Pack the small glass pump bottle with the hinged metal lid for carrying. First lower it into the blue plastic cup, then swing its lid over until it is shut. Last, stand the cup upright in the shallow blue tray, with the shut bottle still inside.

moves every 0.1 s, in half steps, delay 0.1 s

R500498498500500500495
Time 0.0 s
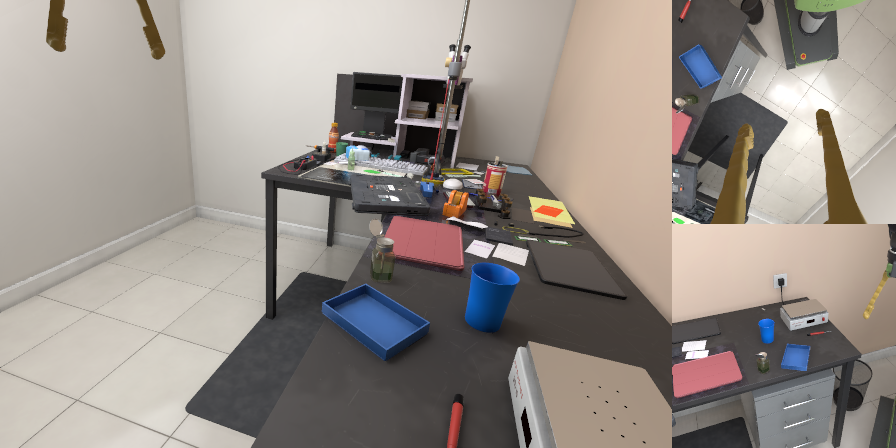C522 R425499379500600500411500454096e403408239

R515506505500506498500
R533516517499514494485
R559532534496524487500
R580544548495534483485
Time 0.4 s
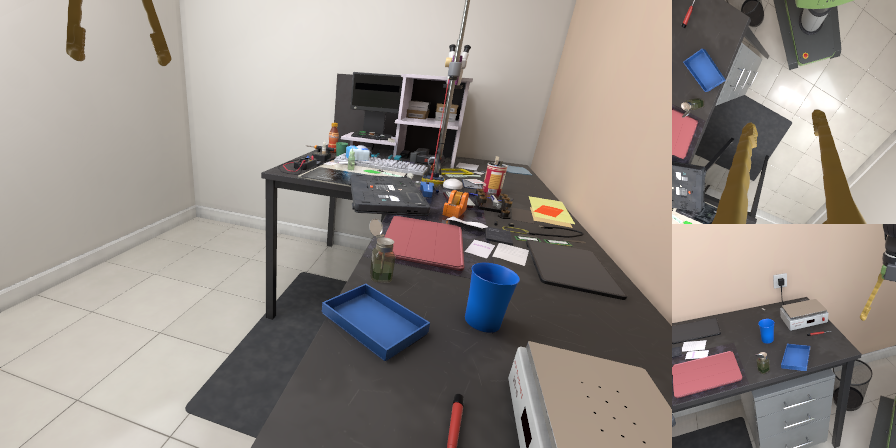C522 R431502383504600499407504463081e404408245

R599554560496542479500
R606558563496546477482
R608560564495548475500
R610560564495548475482
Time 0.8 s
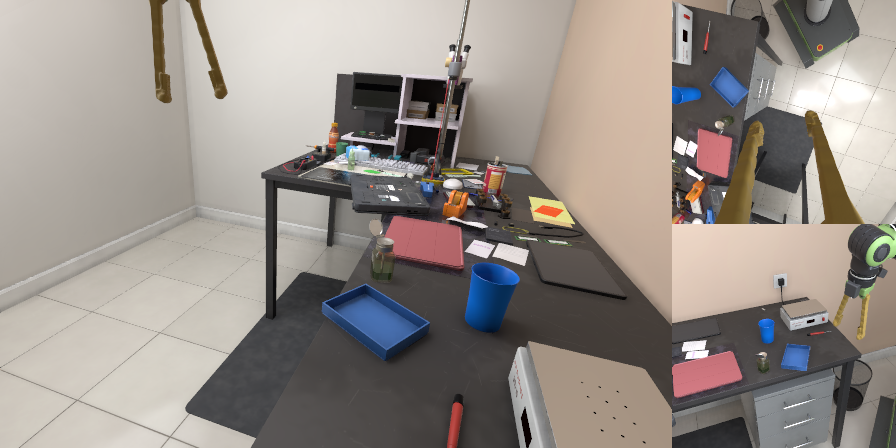C522 R449513394516598493402515489061e408408262

R608560564495548475500
R606558563497546475500
R604558563497544475489
R600554560495544475500
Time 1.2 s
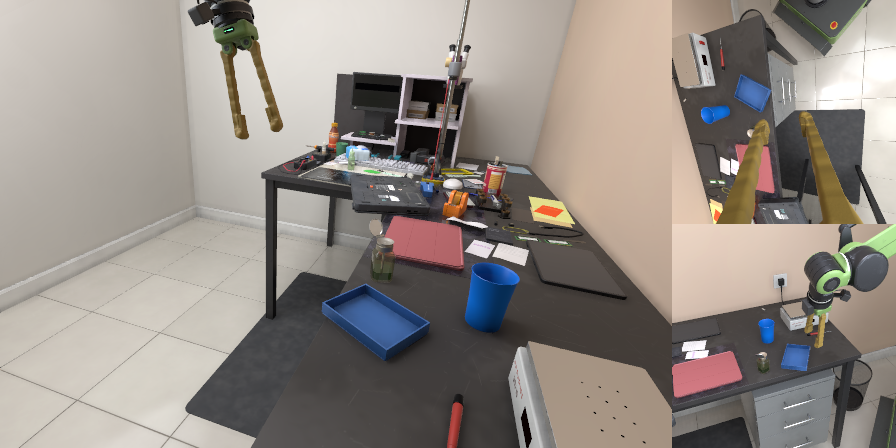C522 R471525408528594481407531521045e416413288

R599554558494544477492
R595554557496542477500
R594552553496540477500
R592556550496538479500
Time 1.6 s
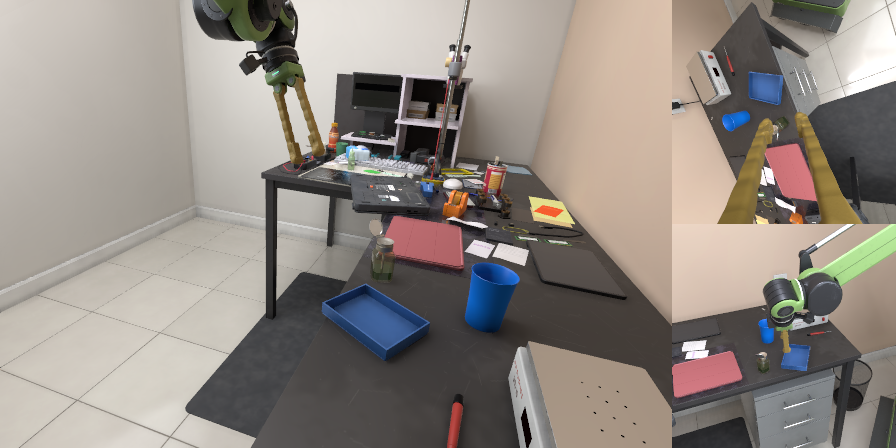C522 R494538421535587466427548549034e429429319

R593558548498538481500
R591564538498532481500
R586568527497526485500
R569562513498516489500
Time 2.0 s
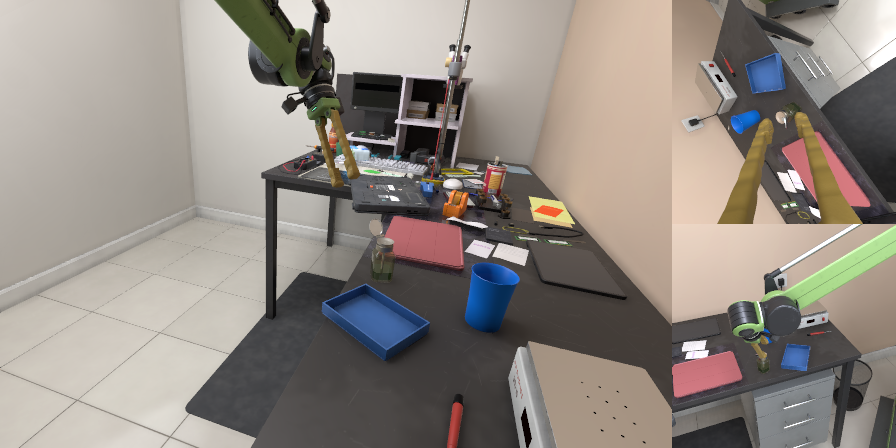C522 R512551430536582455447558562034e441447337

R551550502501508494500
R525528497
hold
R503500496500500500500
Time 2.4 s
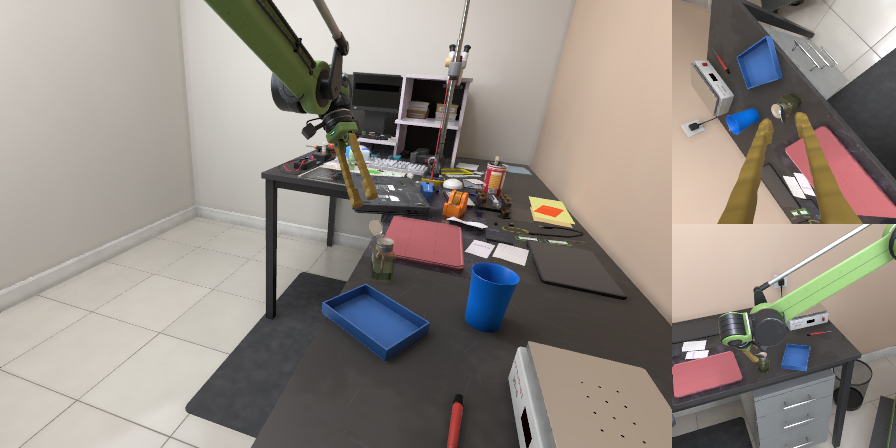C522 R519559430536581453451559564034e445453341

hold
R502500498500500500492
R508510491
R519526483500500500491
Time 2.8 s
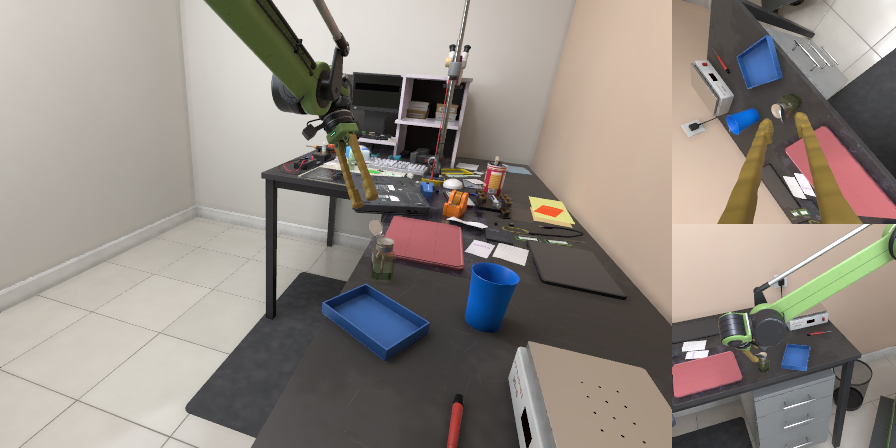C522 R519560430536581453451559564028e445453341

R525536476
R523536476500498500493
R518534479
R516532479
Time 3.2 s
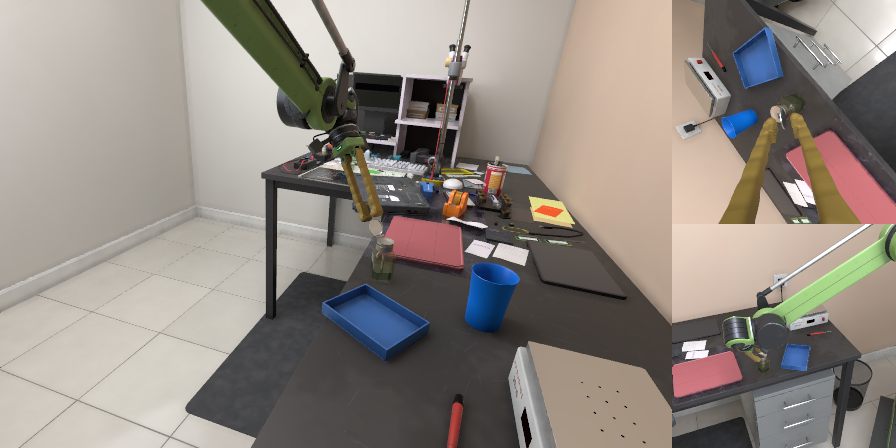C522 R524566426536581453451559564018e447454341

R513522486
R506508491
hold
R500498498502500500482
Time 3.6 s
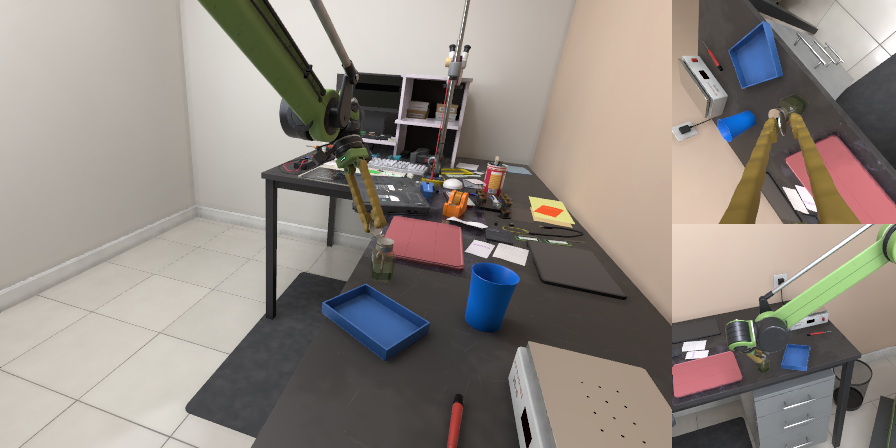C522 R525570423536581453451559564018e449455341

hold
hold
hold
hold
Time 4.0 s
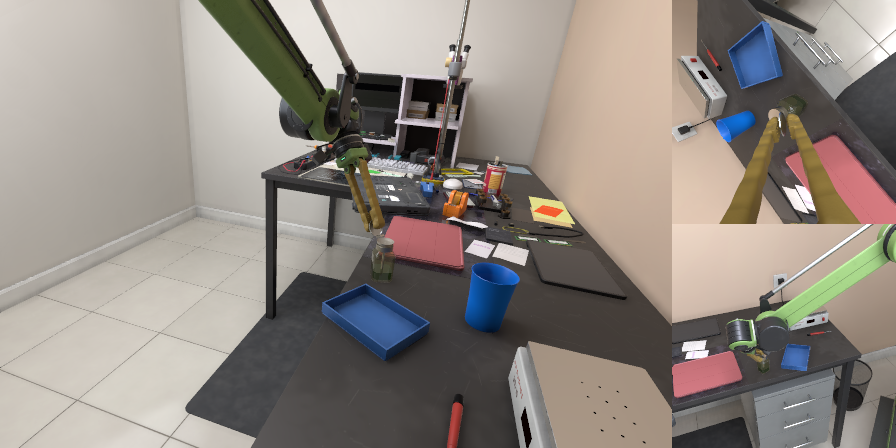C522 R525570423536581454451559564003e449455340

hold
hold
hold
hold
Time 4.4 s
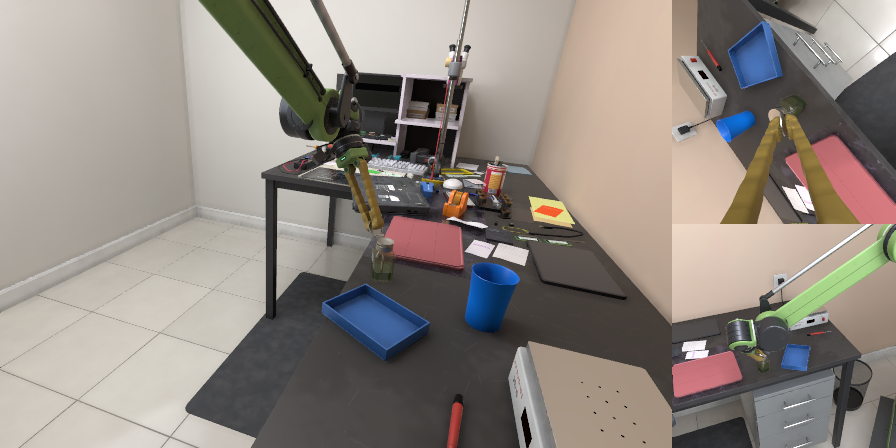C522 R525570423536581454450559564002e449455340

hold
hold
hold
R503496496
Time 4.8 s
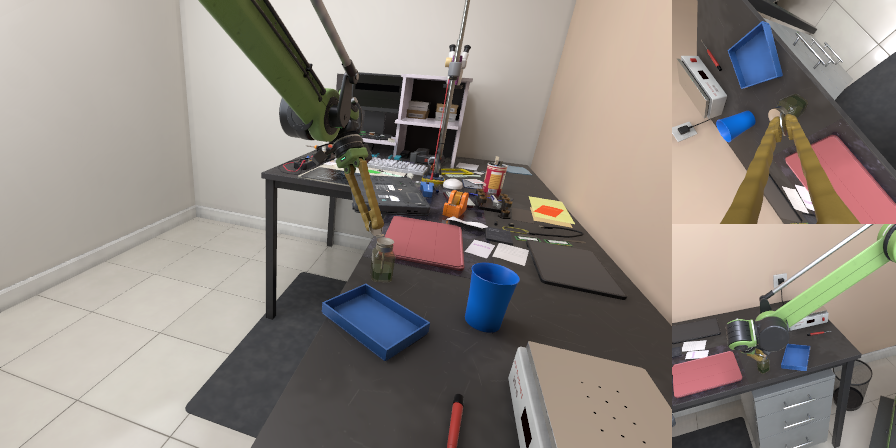C522 R525570423536581454450559564002e449455340

hold
hold
hold
R500480500489502494500
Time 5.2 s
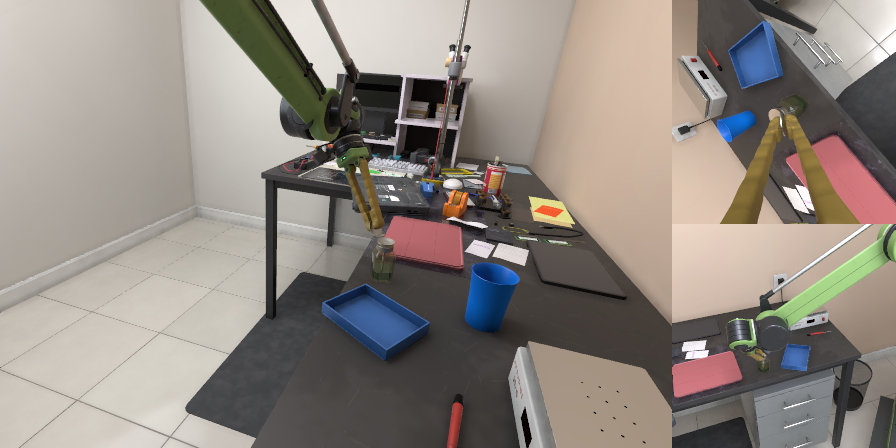C522 R526570423536581454450559564002e449455340

R500460500482502486500
R507444495486500489500
R518432483
R532416473
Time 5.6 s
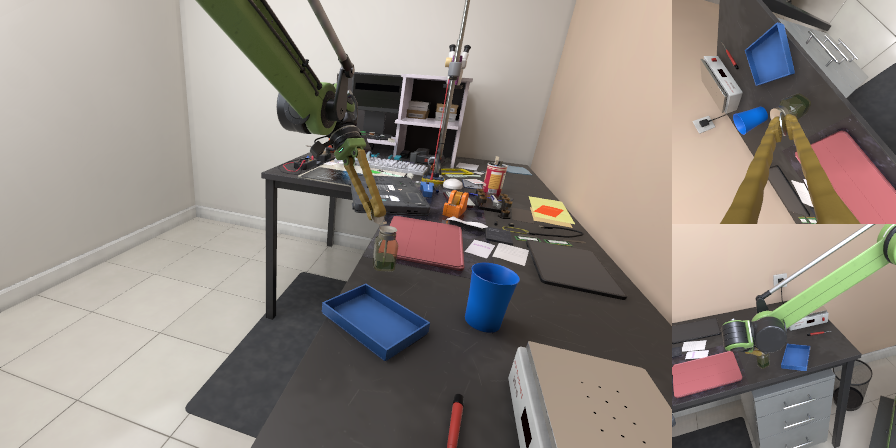C522 R527560422540575447454567559002e447454340

R541410467
R555414456
R568428444
R580452434
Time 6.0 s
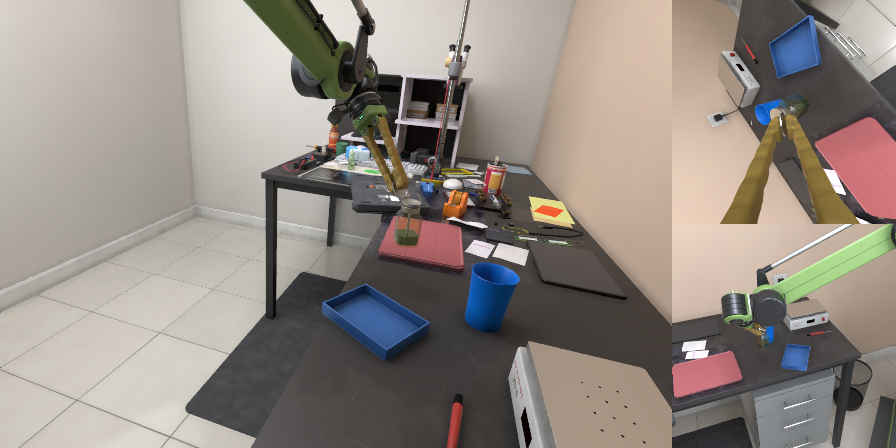C522 R538543414540575447454566560002e449446331

R587470429
R589486428
R587494427
R583500430
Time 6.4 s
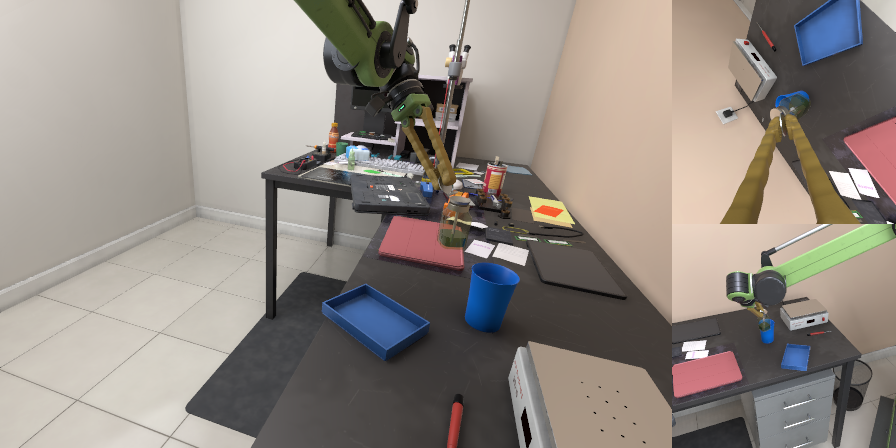C522 R555540399540575447454566559002e456443324

R573502439
R553506455
R536510470
R517508485
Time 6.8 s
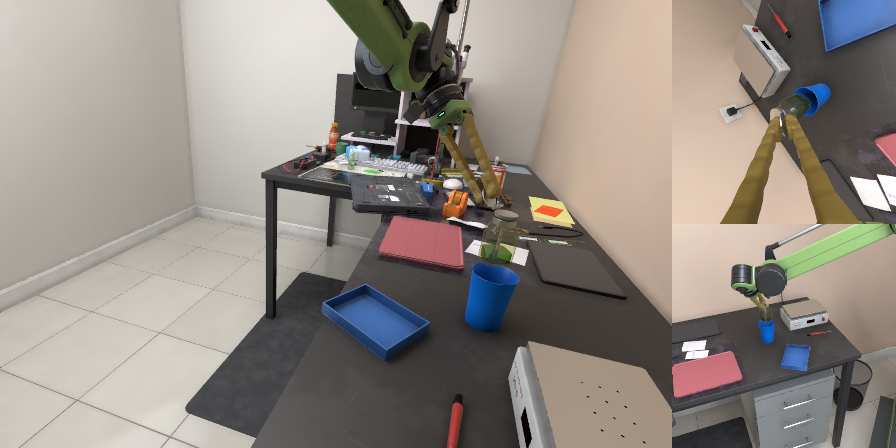C522 R567541389540575447454566559002e460443320

hold
hold
hold
R498518502498500500500
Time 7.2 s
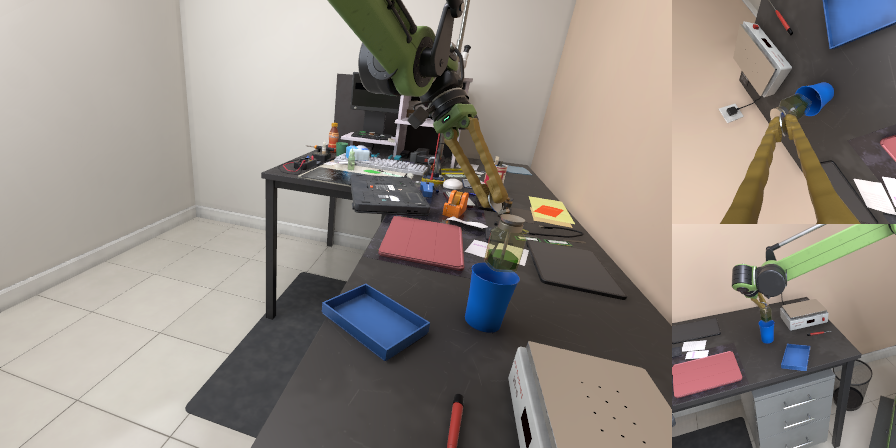C522 R568542389541575447454567559002e461443320

R495540505
R497560506498500498500
R498564500
R500570498
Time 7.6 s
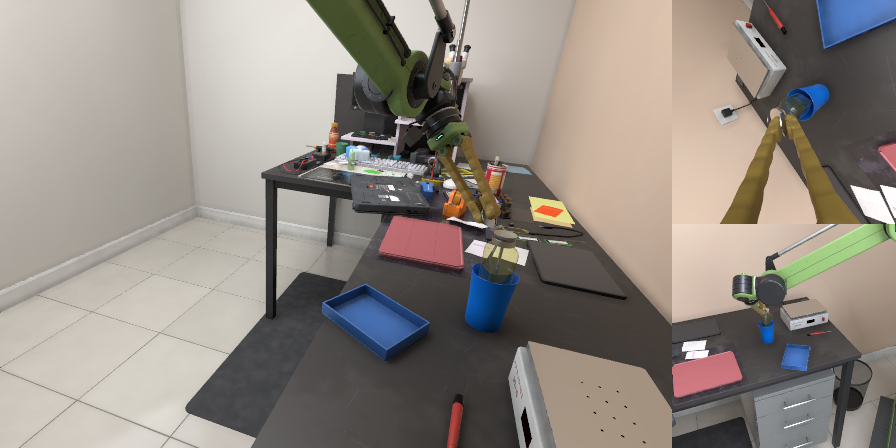C522 R567553390542573447455568558002e463447324

R500568498
R500556498
R500544498
R500532498
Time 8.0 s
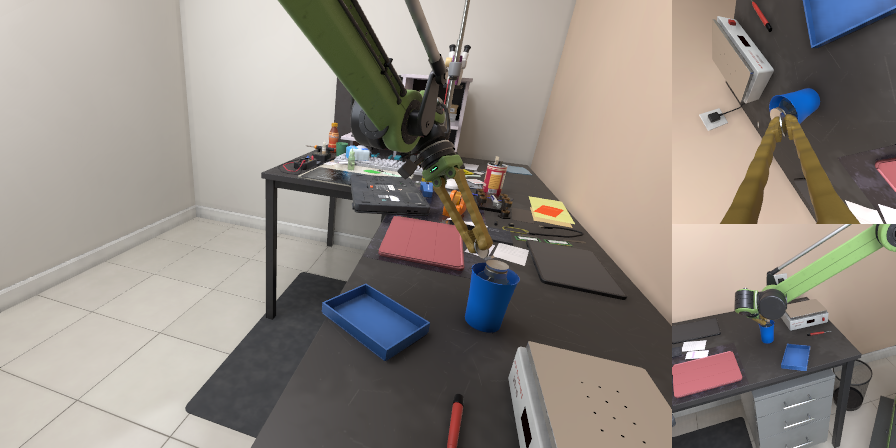C522 R567565390542574447455568558002e465452327

R500526498
R500512498
hold
hold
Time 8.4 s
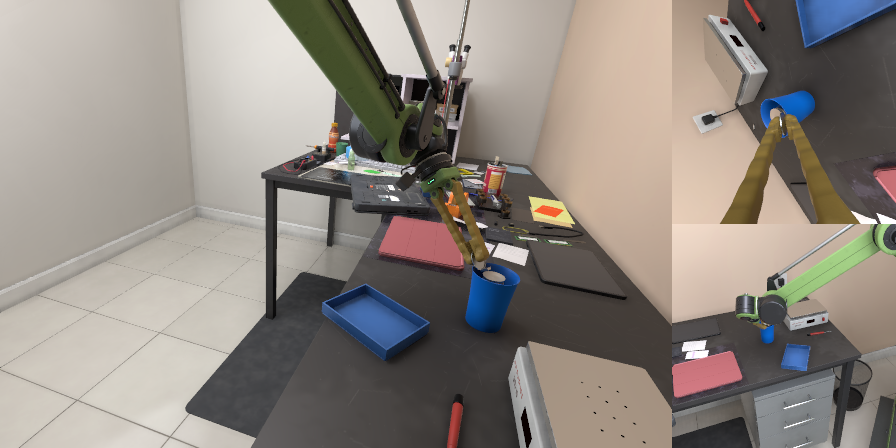C522 R567569390541574447455568558002e466454328

R500500498
R500500498500500500510
R500500498500500500508
hold
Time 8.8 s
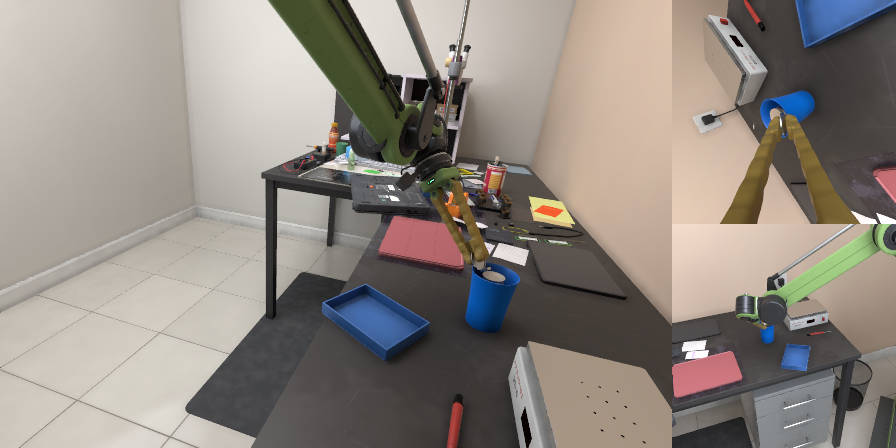C522 R567569390541574447455568558005e466454328

R502500498
hold
hold
R501498496502500502516
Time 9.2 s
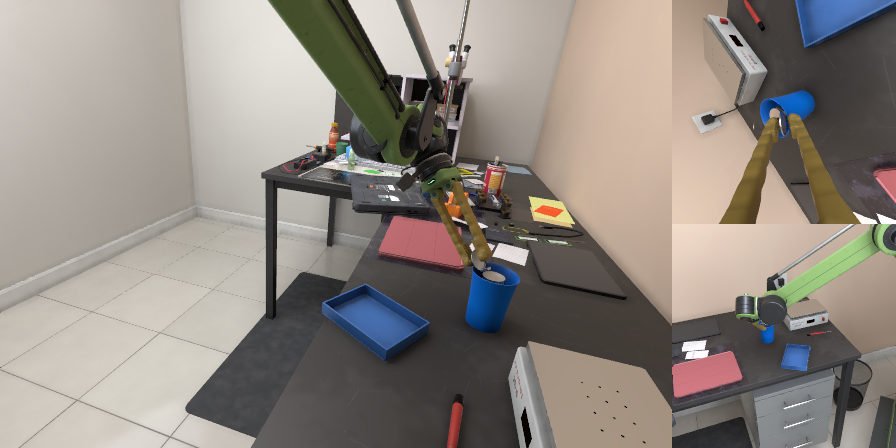C522 R567569390541574447455568558014e466454329

R506490491505500505500
R511482486511500508530
R516478481516500511500
R518480479520500514538
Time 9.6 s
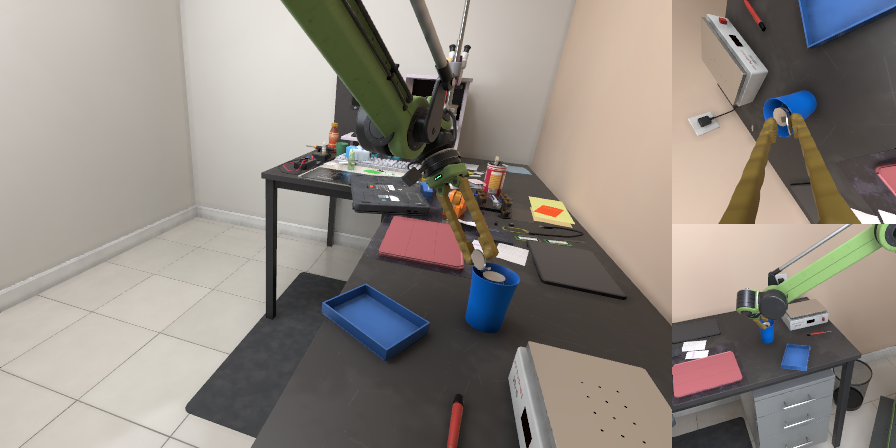C522 R569566387537579452452561563028e467450324

R521484474523500519500
R522488472525500519535
R525492466528500522500
R527498464530500522531
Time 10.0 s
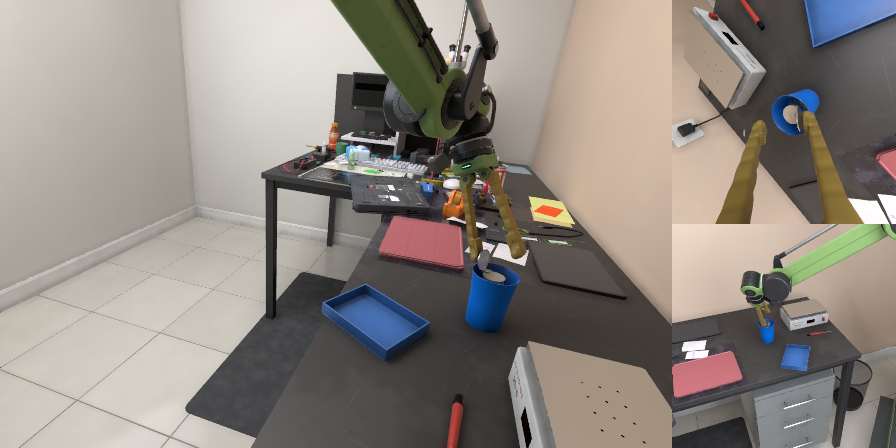C522 R573564382526591466445542572064e469444315

R530504463530500522500
R528510463528500522500
R525516466525500519500
R524520470519500516500
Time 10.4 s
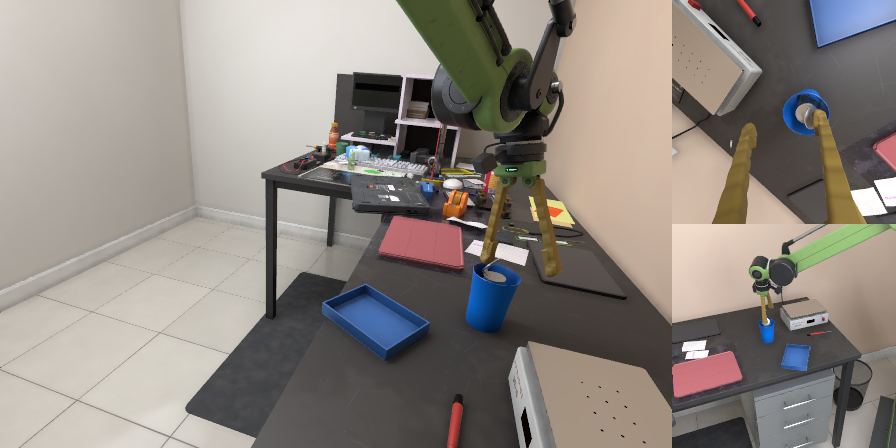C522 R578565375513598483441521578086e473442307

R516520479514498511500
R511518484511500508500
R506516489
R505516493
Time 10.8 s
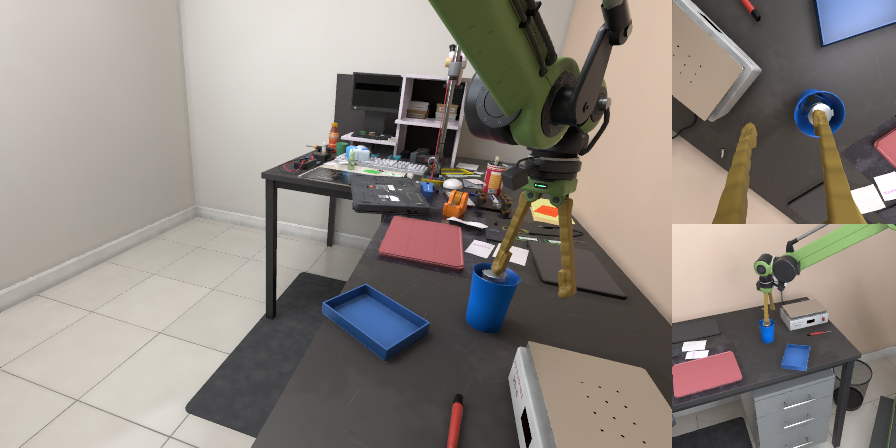C522 R581570371505600493440509579086e478444303

R503510496
hold
hold
hold
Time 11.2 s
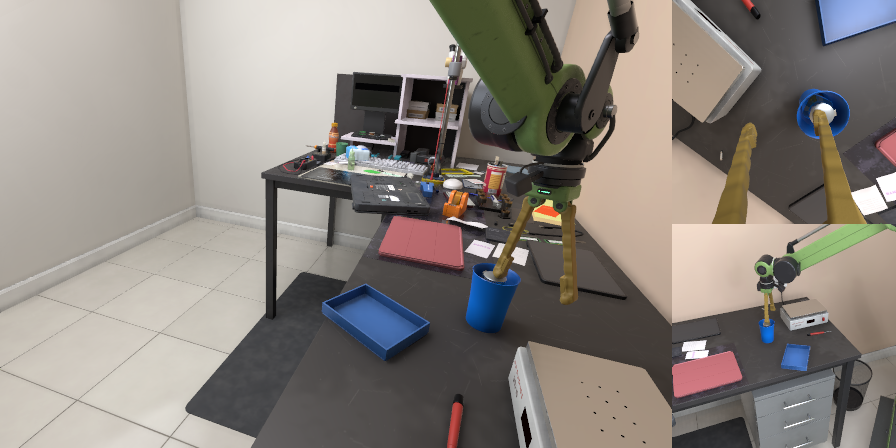C522 R581571371505600494440508579086e479444303

R495486505500500500509
R489470514
R476470528504498503500
R468486539507498505500
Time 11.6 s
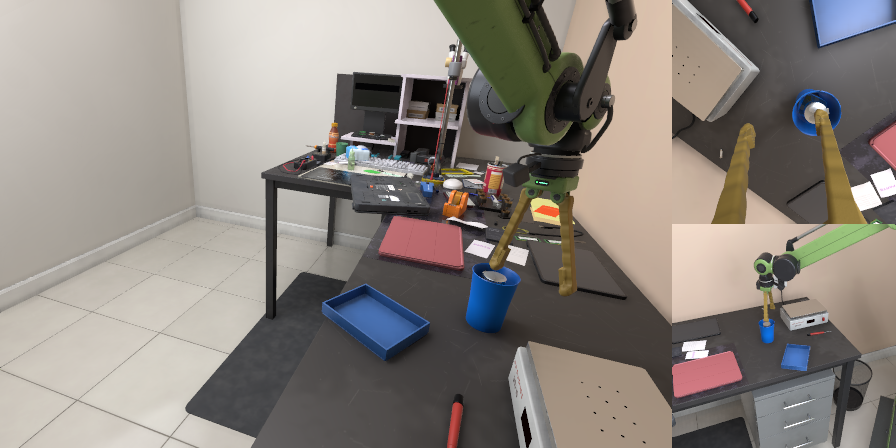C522 R579566374504600495439507579095e476443303

R467502543509500506500
R470514539507502505500
R481528525505500505500
R492540509
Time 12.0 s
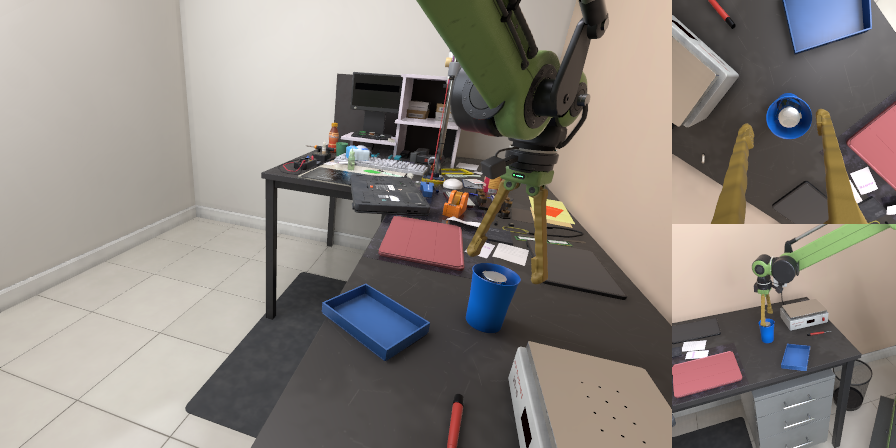C522 R573569382500600499439501579095e476443305

R500542498
R500538498
R500524498
hold
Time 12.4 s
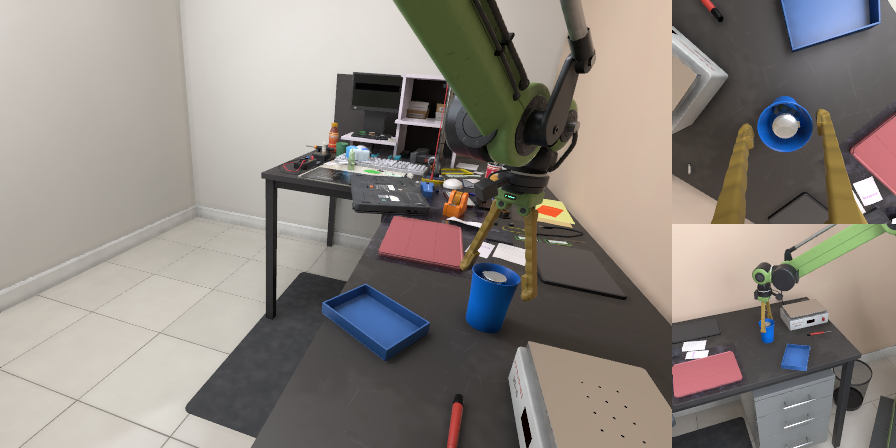C522 R573577382500600500439500579095e478446307

hold
R500498498500500500472
hold
hold
hold
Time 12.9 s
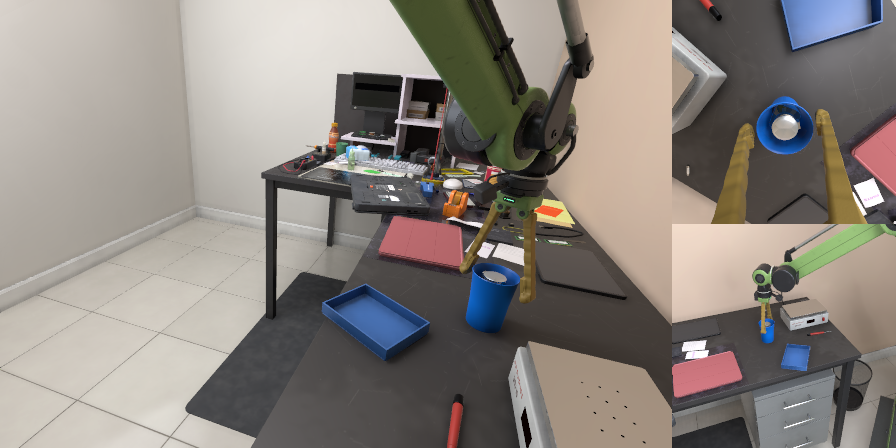C522 R573577382500600500439500579087e478446307

hold
hold
hold
hold
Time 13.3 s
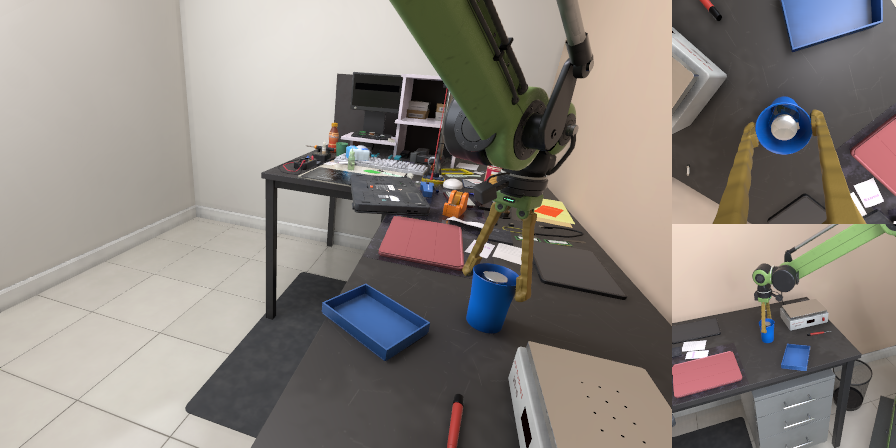C522 R573577382500600500439500579079e478446307

hold
hold
R493478497
R480458496
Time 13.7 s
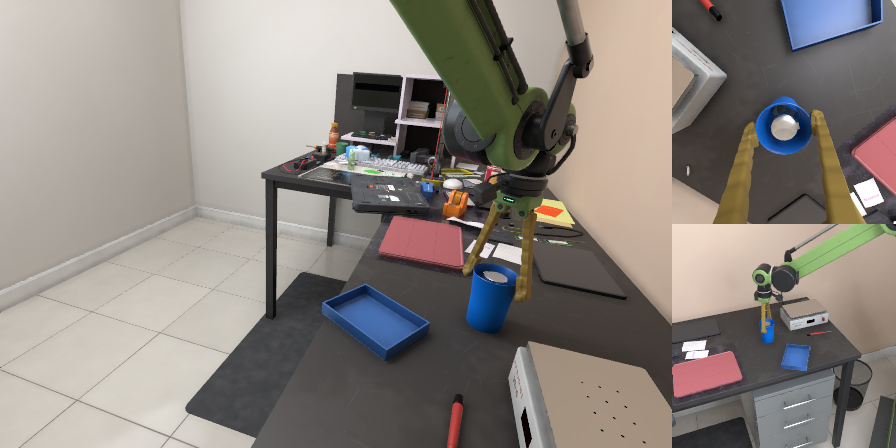C522 R572577382500600500439500579079e477446306

R456442494
R436444492
R410458489
R392480487
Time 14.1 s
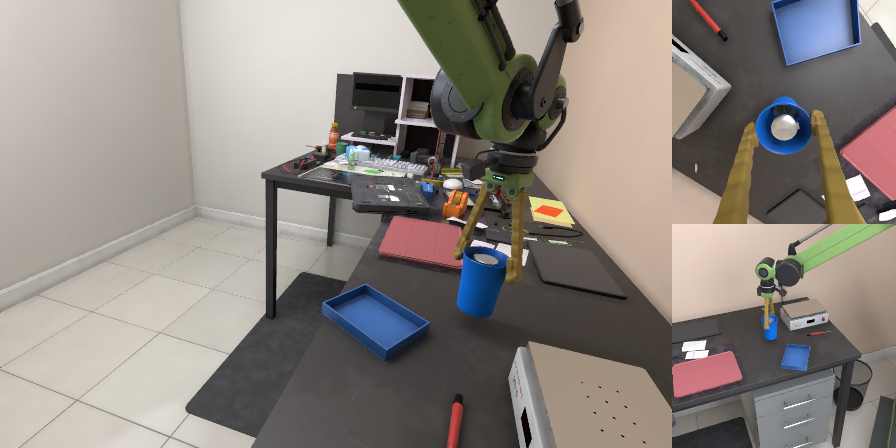C522 R564567382500600500439500579079e470438303

R383494486
R381500485
R389504487
R400506489
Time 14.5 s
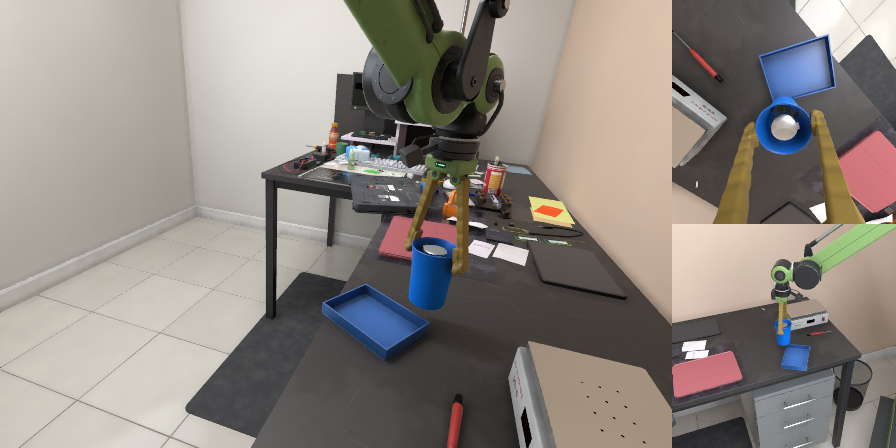C522 R538566379501600500439500579079e453426297

R425510490
R451514493
R476510497
R492502498
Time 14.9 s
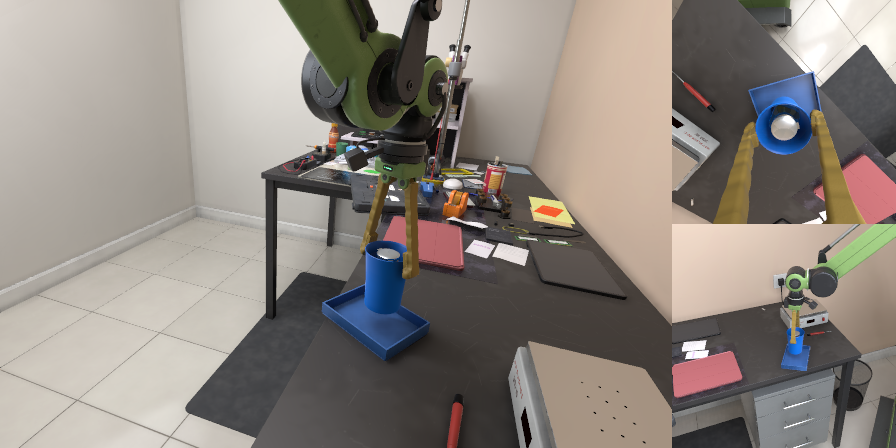C522 R524568377500600500439500579079e448423296

hold
hold
R502516498
R500536498
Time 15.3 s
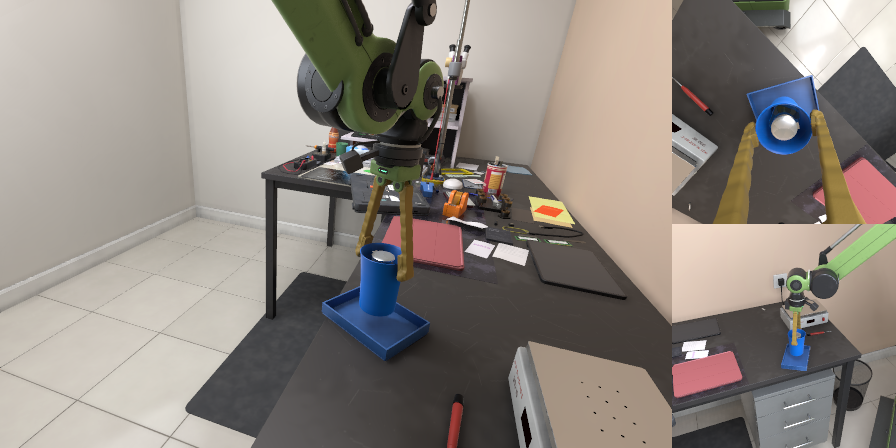C522 R523568377500600500439500579079e448423296

R502540498
R500528498
R500514498
hold
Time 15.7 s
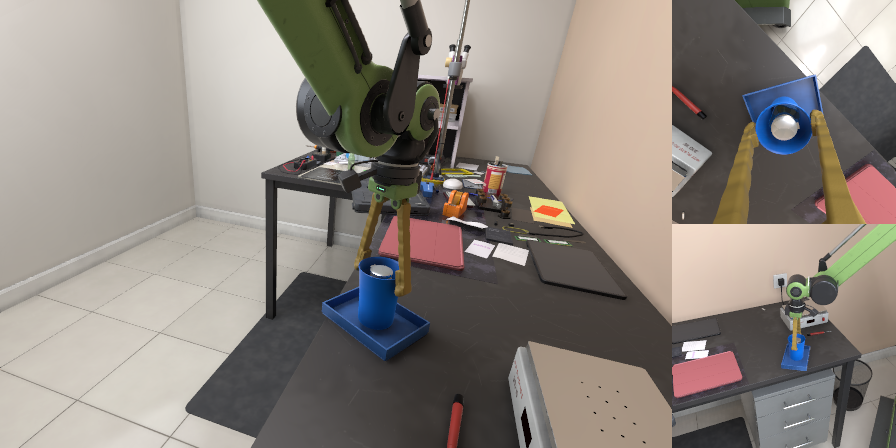C522 R523576377500600500439500579079e452426300

hold
hold
R500500498500500500517
hold
hold
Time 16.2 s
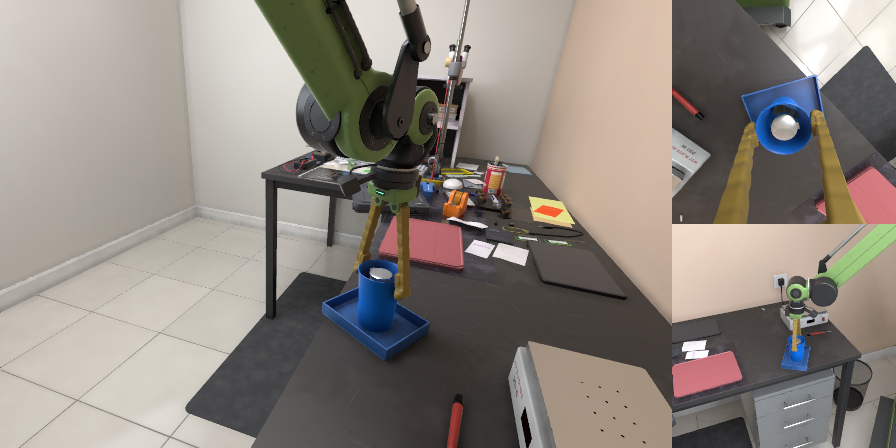C522 R523577377500600500439500579079e452426300

hold
R502498498
hold
R500496498
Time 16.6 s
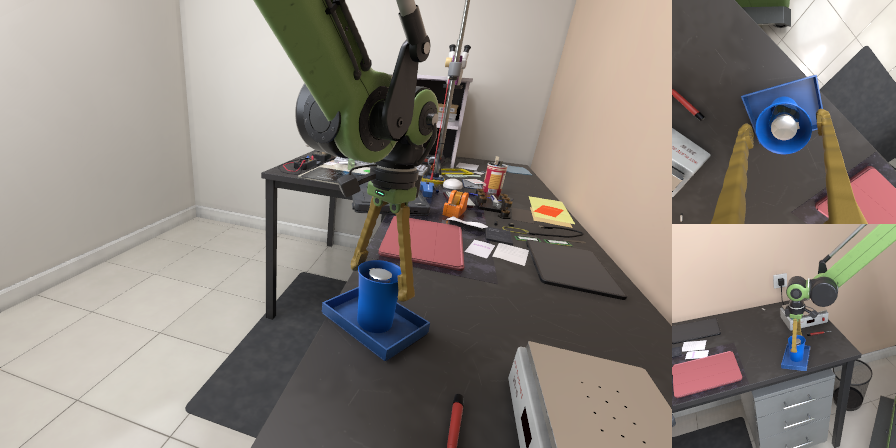C522 R523576377500600500439500579096e452426300

R500480498
R500458498
R502434498
R502418498
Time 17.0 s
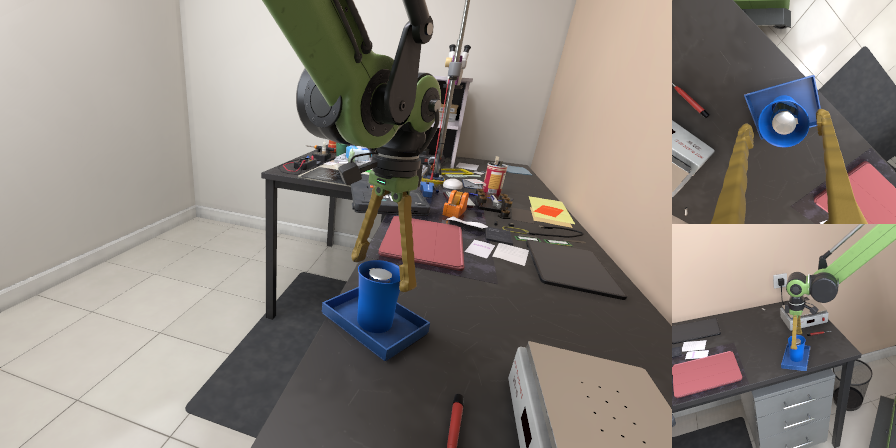C522 R523569378500600500439500579096e448424296

R500412498
R500416498
R502432498
R502452498
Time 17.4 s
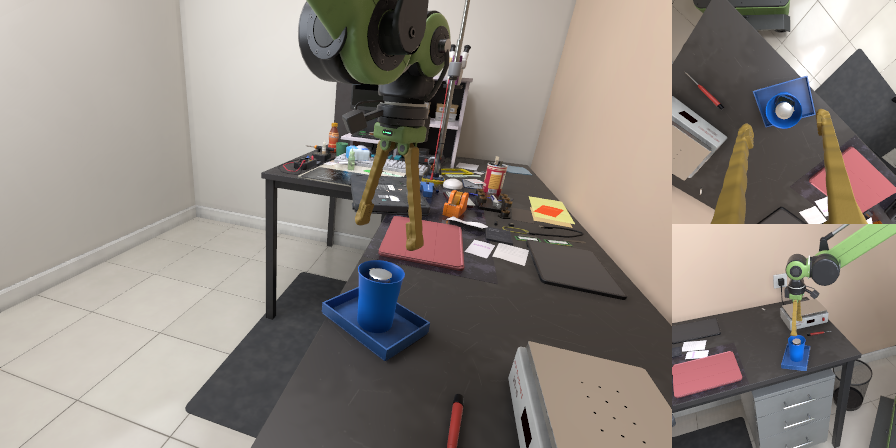C522 R523553378500600500439500579096e443419291

R502474498
hold
hold
R500500498
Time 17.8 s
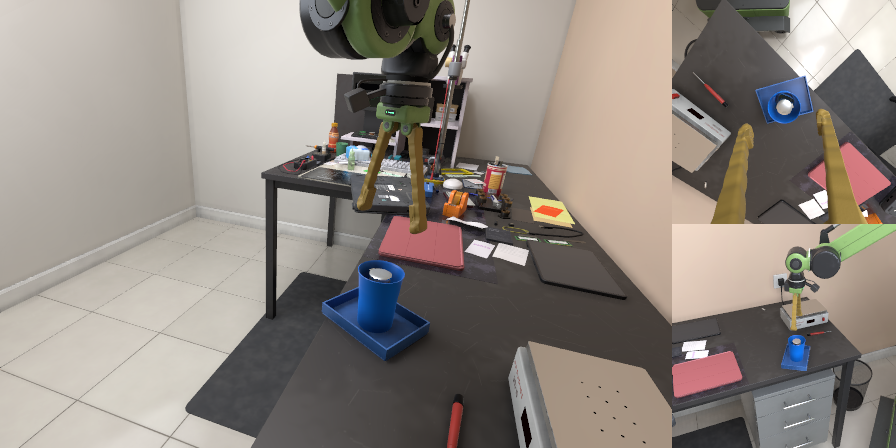C522 R523549377500600500439500579096e441418288

hold
hold
hold
hold
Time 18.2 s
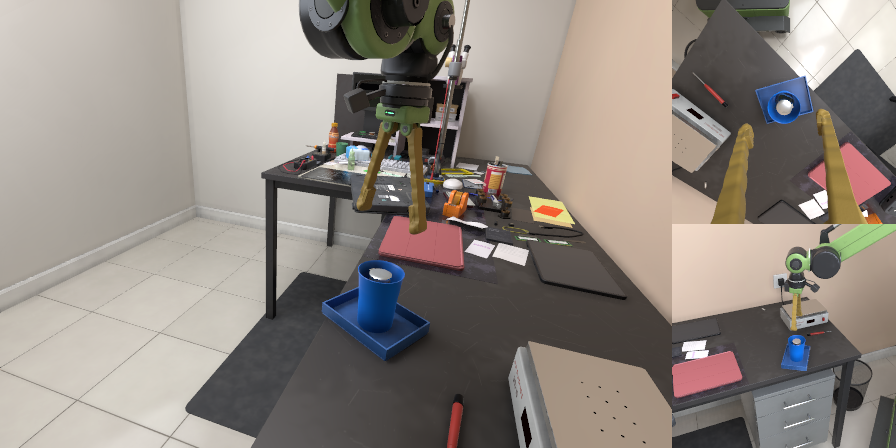C522 R523549377500600500439500579096e441418288

hold
hold
hold
hold
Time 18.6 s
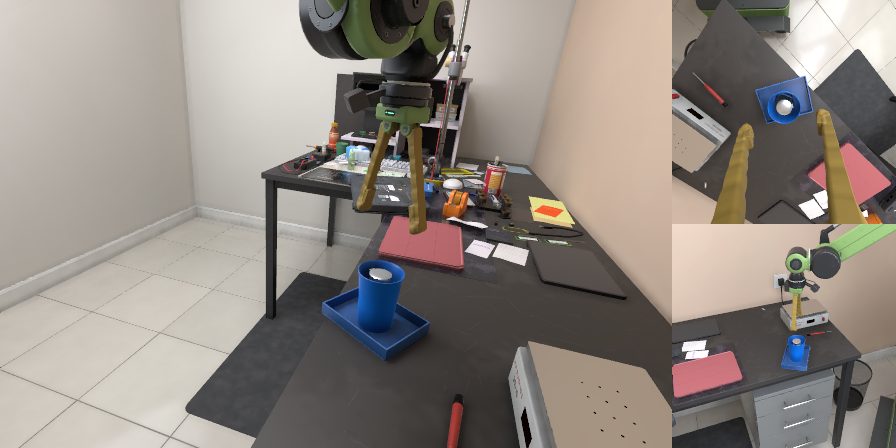C522 R523549377500600500439500579096e441418288

done
